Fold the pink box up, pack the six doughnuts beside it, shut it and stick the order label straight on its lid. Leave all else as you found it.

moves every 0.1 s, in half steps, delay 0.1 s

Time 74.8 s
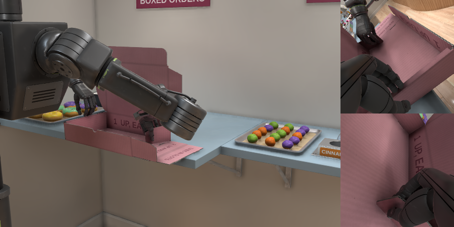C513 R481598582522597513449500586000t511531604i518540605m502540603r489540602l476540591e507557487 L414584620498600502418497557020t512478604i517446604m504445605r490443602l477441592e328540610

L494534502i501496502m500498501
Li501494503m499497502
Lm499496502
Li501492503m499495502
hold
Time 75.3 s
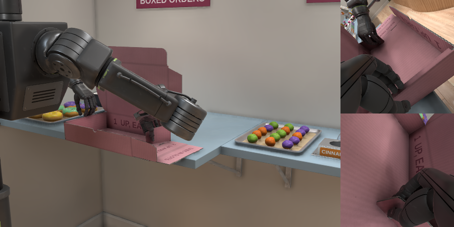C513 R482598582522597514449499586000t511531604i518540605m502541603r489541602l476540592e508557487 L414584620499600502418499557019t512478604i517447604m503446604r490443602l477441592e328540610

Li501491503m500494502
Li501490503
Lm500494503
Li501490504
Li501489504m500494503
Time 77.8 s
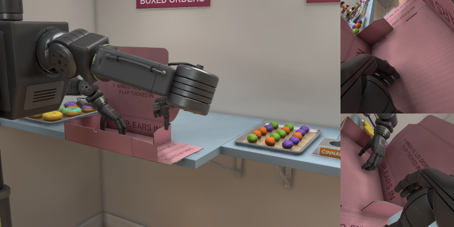C513 R493577559494591540459461582060t512503605i518575606m503576605r490576602l477577591e510532451 L444601601501600500406501534061t511498604i518424605m503425605r490424602l477423591e349553609

R498502501500500500500
Lm500500501
hold
R498498501 Lt503498500
R498492501 L493522501
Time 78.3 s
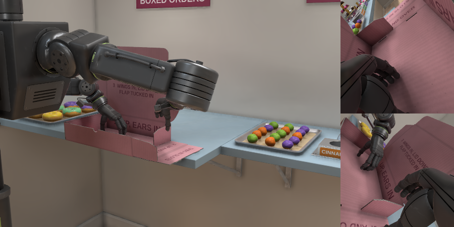C513 R493577558493591541460459582060t512503605i518575606m503576605r490576602l477577591e510531450 L444601602501600500406501534061t512498604i518424605m504424605r490424602l477423591e349553609

R498482501e500480500 Lt503497500e496496493
R497470503e500470500 L493522501499500498500t503497501e498488491
R497464503e500460500 Le501480489
R497462503e500462500 L494520499t504496501e500482487
R498466501e500464500 Lm499499501e500486487
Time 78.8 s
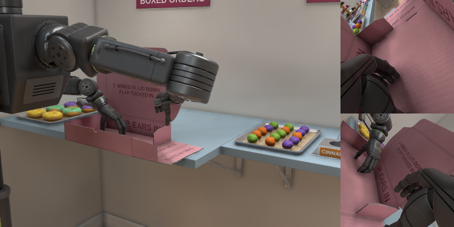C513 R493571558493591541460460582060t512503605i518575606m503576605r490576602l477577591e510525450 L444601602501600500406501534061t512498604i518424605m504425605r490424602l477423591e349549608

R498472501e500472500 Le498492488
R498484501 L493520501t504496501m499499502
hold
Lt504495501
hold
hold
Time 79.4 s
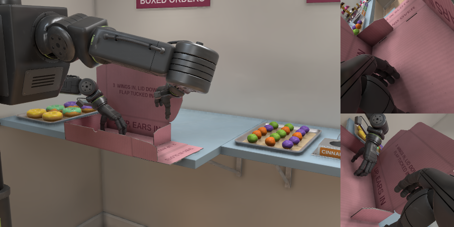C513 R493567558493591541460460582060t512503605i518575606m503576605r490576602l477577591e510522450 L444601602502600500406502534061t512498605i518424605m504425606r490424602l477423591e349547607

hold
R494496502501500502500
R488492505505498503500 Lm499499501
R481488508508496506500e501498502 Lt505495501
R475482510512494508500e503494503
R472476513515494511500e504492505
R472472516519498513500e504490505 Lt505494500m499498500
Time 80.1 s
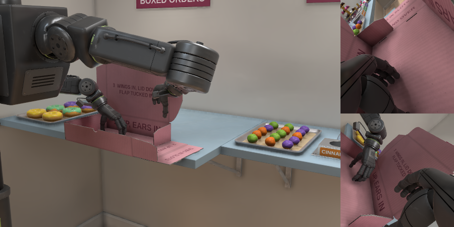C513 R490565560488588546460454579060t512503605i518575606m503576605r490576602l477577591e511521451 L444601602502600500406501534061t512498605i518424605m504425606r490424602l477423591e349546607

R473470517520502515500e504490505
R478470518520506515500e504490505 Lm498498500
R487476519517512512500e504490505 Lt505494501
R496484517512518511500e504490505
R505498512504524507500e503490503
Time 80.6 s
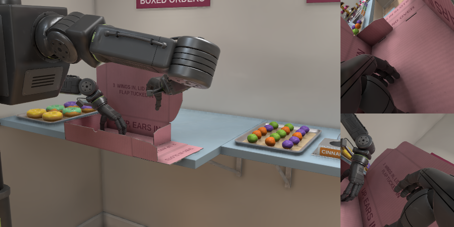C513 R485559563482580557466440573060t512503605i518575606m503576605r490576602l477577591e511519451 L444601602501600500406501534061t512497604i518424605m503424605r490424602l477423591e349547607

R511512504494526505500e503486500 Lm499500501
R513528494484526503500e502486499 Lm500500501
R512544483474522500500e502486499 L494520499
R506556469463518499500e500488497 Lm500501501
R495564457457510499500e500488497
